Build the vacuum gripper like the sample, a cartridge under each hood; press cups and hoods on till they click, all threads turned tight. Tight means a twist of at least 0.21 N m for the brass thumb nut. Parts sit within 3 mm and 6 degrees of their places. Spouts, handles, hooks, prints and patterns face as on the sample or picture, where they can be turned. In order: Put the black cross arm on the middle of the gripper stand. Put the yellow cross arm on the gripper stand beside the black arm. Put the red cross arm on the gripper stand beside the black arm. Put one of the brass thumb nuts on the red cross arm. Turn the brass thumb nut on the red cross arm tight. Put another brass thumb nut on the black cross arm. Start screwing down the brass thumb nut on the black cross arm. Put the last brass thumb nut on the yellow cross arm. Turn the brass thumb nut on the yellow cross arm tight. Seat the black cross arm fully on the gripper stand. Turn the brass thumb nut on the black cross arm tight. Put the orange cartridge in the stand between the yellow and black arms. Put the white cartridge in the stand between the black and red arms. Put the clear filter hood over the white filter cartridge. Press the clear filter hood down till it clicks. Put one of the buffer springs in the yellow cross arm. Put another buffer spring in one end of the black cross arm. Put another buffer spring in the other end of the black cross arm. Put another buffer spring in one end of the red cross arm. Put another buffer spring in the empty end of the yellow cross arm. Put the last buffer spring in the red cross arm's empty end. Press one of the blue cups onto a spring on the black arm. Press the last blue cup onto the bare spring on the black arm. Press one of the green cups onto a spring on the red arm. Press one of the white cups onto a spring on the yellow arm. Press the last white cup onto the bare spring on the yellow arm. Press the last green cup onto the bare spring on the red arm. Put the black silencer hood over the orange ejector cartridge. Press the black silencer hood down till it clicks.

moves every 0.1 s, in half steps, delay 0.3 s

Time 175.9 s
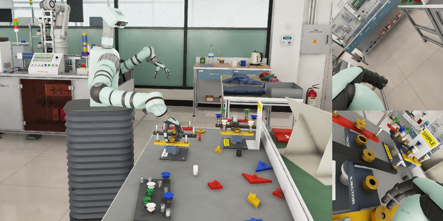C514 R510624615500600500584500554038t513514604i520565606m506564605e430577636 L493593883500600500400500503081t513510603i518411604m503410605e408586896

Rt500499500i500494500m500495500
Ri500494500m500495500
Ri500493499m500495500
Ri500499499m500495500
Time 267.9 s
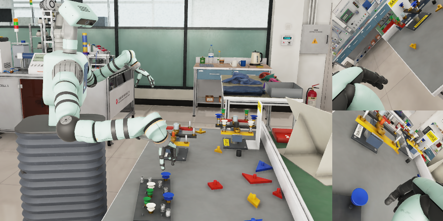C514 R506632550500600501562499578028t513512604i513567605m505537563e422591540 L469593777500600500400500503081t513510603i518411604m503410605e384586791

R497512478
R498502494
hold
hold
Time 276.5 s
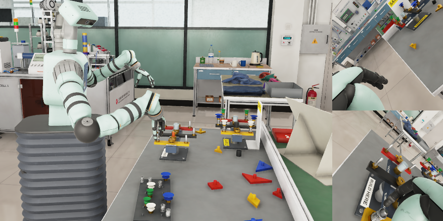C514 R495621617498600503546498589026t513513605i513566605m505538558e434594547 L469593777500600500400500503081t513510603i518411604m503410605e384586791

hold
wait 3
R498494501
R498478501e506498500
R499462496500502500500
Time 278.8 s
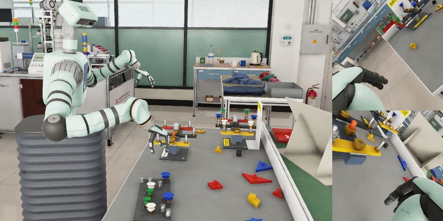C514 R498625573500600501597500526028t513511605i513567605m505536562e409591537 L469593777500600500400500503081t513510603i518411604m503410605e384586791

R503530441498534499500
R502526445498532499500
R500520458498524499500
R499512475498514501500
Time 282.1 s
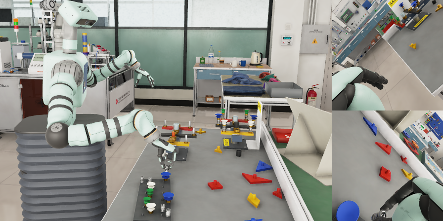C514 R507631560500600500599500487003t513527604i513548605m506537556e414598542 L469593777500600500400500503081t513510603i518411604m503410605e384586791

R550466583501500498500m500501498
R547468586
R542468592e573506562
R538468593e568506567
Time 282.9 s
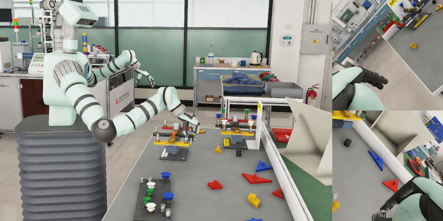C514 R531616597501600500599499487004t513527604i513548605m506538553e449598562 L469593777500600500400500503081t513510603i518411604m503410605e384586791

R509478600
R500484598501500498500
R494490592
R492496565499500498500
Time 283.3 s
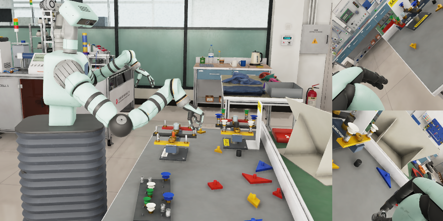C514 R537611622502600499599498487004t513527604i513548605m506538553e463597581 L469593778500600500400500503081t513510603i518411604m503410605e384586791

R493502538
R494504516
R496500501502500499500
hold
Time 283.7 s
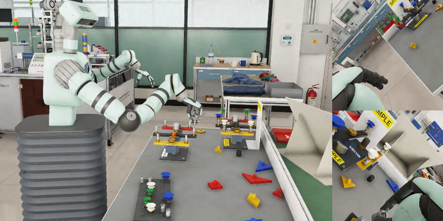C514 R536610640503600499599497487004t513527604i513548605m506538553e466597593 L469593778500600500400500503081t513510603i518411604m503410605e384586791

hold
hold
hold
hold
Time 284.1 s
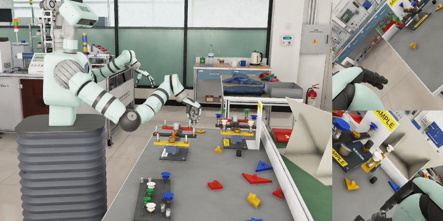C514 R536610641504600499599496487004t513527604i513548605m506538553e466598593 L469593778500600500400500503081t513510603i518411604m503410605e384586791

R499498496
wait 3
R499498496501500502500
R498502494501500504500
R499504496501500504500
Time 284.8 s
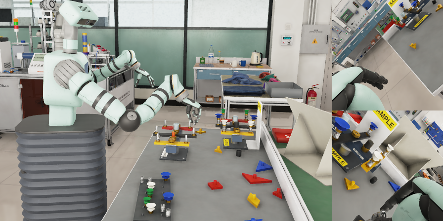C514 R536610641504600499599496487004t513527604i513548605m506538553e466598593 L469593778500600500400500503081t513510603i518411604m503410605e384586791

R499506496503500503500
R499506496
R497506497
R498508499
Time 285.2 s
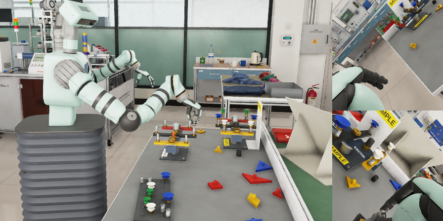C514 R536612641501600501599499487004t513527604i513548605m506538553e466598593 L469593778500600500400500503081t513510603i518411604m503410605e384586791

R498508499
R499506498
R499506498
R497508497
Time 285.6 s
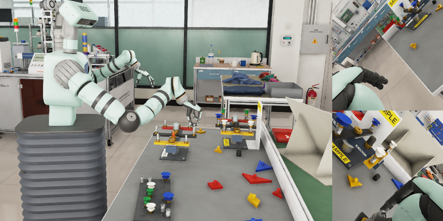C514 R536614641500600501599500487004t513527604i513548605m506538553e465599592 L469593778500600500400500503081t513510603i518411604m503410605e384586791

R497508497
R498508499
R498508499
R499506498
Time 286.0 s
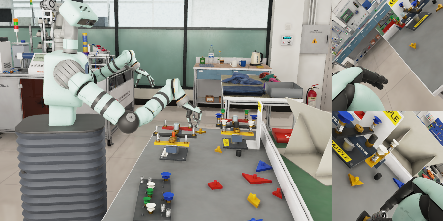C514 R536616641501600501599500487004t513527604i513548605m506538553e465599592 L469593778500600500400500503081t513510603i518411604m503410605e384586791

R499506498
R497506497
R497508497
R499506498
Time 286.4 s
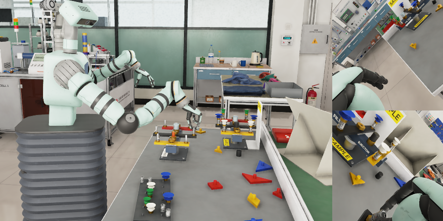C514 R536618641500600501599500487004t513527604i513548605m506538553e464600592 L469593778500600500400500503081t513510603i518411604m503410605e384586791

R499506498
hold
R497500497
hold
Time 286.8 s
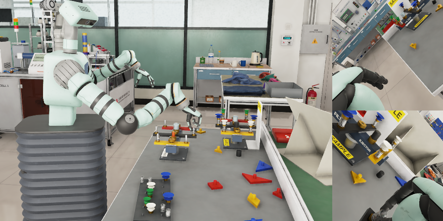C514 R536621641501600501599500487004t513527604i513548605m506538553e464600591 L469593778500600500400500503081t513510603i518411604m503410605e384586791

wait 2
Rt501506498i501494498
Rt499500500i500499500
Rt500499500i500501500
Rt500499500i500502500
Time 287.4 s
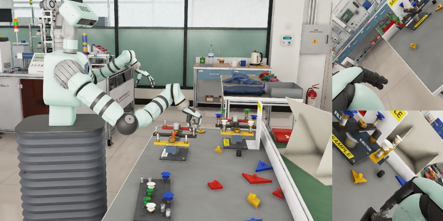C514 R536621641501600501599500487004t513527604i513548605m506538553e463601591 L469593778500600500400500503081t513510603i518411604m503410605e384586791

Rt500498500i500502500
Rt500497500i499503500
Rt500492500i499510500m500499503
Rt500487500i499514500m500498504
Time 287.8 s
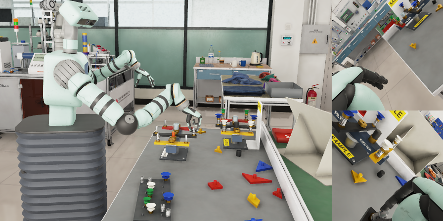C514 R536621641500600501599500487006t513525605i513550606m506538553e463601591 L469593778500600500400500503081t513510603i518411604m503410605e384586791

Ri500514500m500500505
Rt500493500m500500505
Rm500500505
Rm500500504
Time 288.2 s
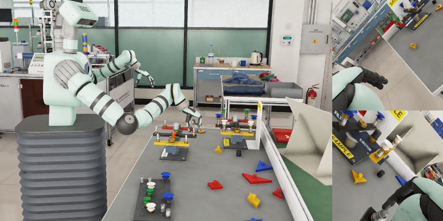C514 R536621641500600501599500487016t512518605i512558606m506537555e463601591 L469593778500600500400500503081t513510603i518411604m503410605e384586791

hold
hold
hold
Rm500500501
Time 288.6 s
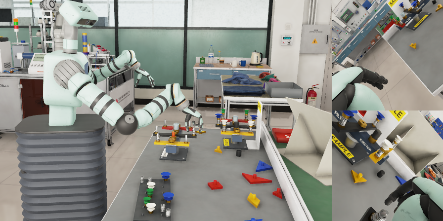C514 R536621641500600501599500487028t512511605i513567606m506537562e463601591 L469593778500600500400500503081t513510603i518411604m503410605e384586791

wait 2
R499486498
R499468498e511486501
R490454486500494500500
R474444464500482500500
R457452440500472500500
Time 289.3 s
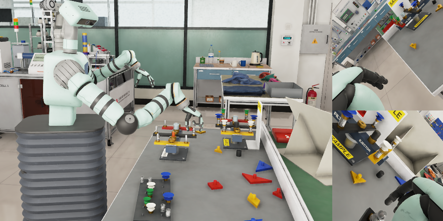C514 R536618641500600501599500487028t512511605i513567606m506537563e464599591 L469593778500600500400500503081t513510603i518411604m503410605e384586791

R445474422498468501500
R441494413498466501500
R438504412500464500500
R439508414501464502500
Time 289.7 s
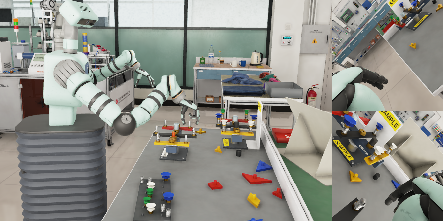C514 R528609629501600500600499505028t512511605i513567606m506537563e460599578 L469593778500600500400500503081t513510603i518411604m503410605e384586791

R441512413499464502500
R441516413499464502500
R439520416501464502500e411502441
R439522416500464500500e411504454
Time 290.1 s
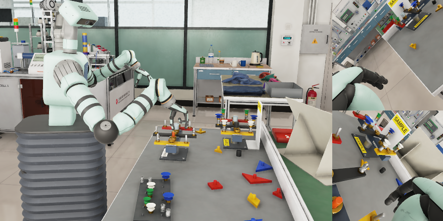C514 R515611610501600500595499532028t512511605i513567606m506537563e444600558 L469593777500600500400500503081t513510603i518411604m503410605e384586791

R441524415500466500500e413500461
R442526417499466502500e418498470
R442530417499464502500e424498477
R442534419500464500500e430498483
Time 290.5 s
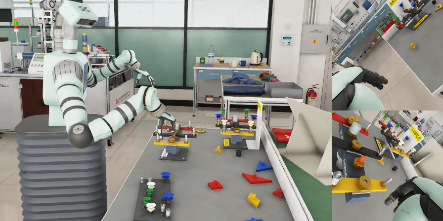C514 R502616592501600500583499556028t512511605i513567606m506537563e424600547 L469593777500600500400500503081t513510603i518411604m503410605e384586791

R442538419500464500500e438498489
R445542422498466501500e450498494
R451548429498468501500e462502499
R463546446499472502500e476504503
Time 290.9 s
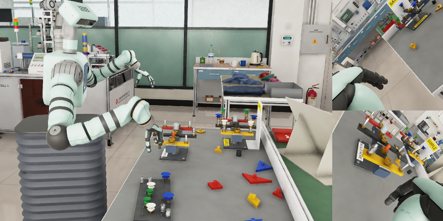C514 R491623577501600501567499574028t512511605i513567606m506537563e411600544 L469593777500600500400500503081t513510603i518411604m503410605e384586791

R476538470499480502500
R488524487498490501500
R495510497500496500500
hold
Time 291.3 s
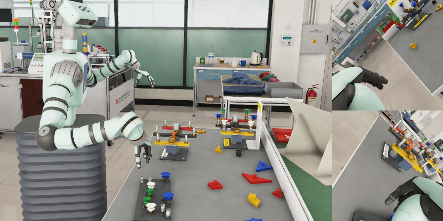C514 R482633563500600500549500587028t512511605i513567606m506537563e402601544 L469593777500600500400500503081t513510603i518411604m503410605e384586791

hold
hold
hold
hold
R498496501
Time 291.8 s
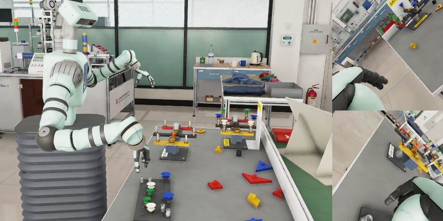C514 R481635563500600500546500589028t512511605i513567606m506537563e402602544 L469593777500600500400500503081t513510603i518411604m503410605e384586791

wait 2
R498510501t500503500i500497500
R499524502t500505500i500495500
R499532502t500505500i500495500
R498532501t500505500i500494500
R498526501t500505500i500494500
R498520501t500505500i500494500
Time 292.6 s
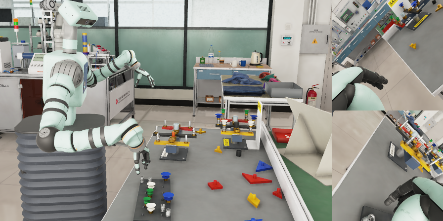C514 R482639563500600500546500589024t513514605i513564606m506537563e402604546 L469593777500600500400500503081t513510603i518411604m503410605e384586791

R498510501t500505500i500494500
Rt500505500i500494500
Rt500505500i500494500
Rt500505500i501493500
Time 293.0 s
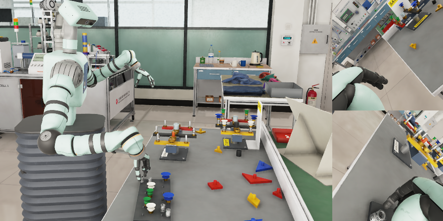C514 R481645563500600500546500589015t513519605i513558606m506537563e402606548 L469593777500600500400500503081t513510603i518411604m503410605e384586791

Rt500505500i501493500
Rt500506500i501493500
Rt500503499i500497499
Rt501507498i501493497m500500499
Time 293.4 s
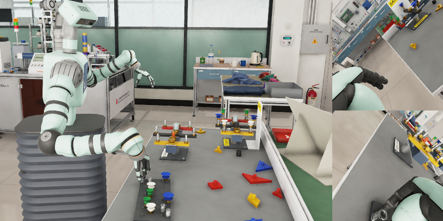C514 R482645563500600500546500589007t513524605i513552606m506537563e402606548 L469593777500600500400500503081t513510603i518411604m503410605e384586791

Rt501510496i502489495m500500497
R498494499t501512496i502488495
R498478499t501513496m500500497
R499458504i502489496m500500497e502486487
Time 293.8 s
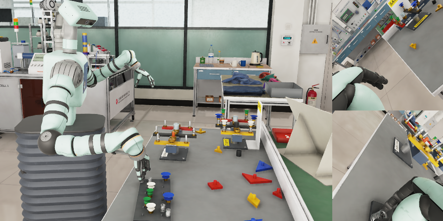C514 R482645563500600500546500589004t513526605i513549606m506537562e402606548 L469593777500600500400500503081t513510603i518411604m503410605e384586791

R501436525e505480482
R504424549e511476480
R507428571m500500497e520478484
R508436583502500499500e528484489
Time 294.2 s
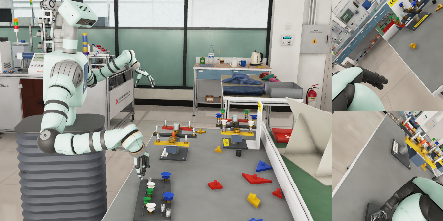C514 R482639564500600500546500589004t512526604i514548605m506537558e402603545 L469593777500600500400500503081t513510603i518411604m503410605e384586791

R508444589e538490495
R509450593t502512497m500500498e548492498
R510454597504500499500e555494502
R512456597e563494508
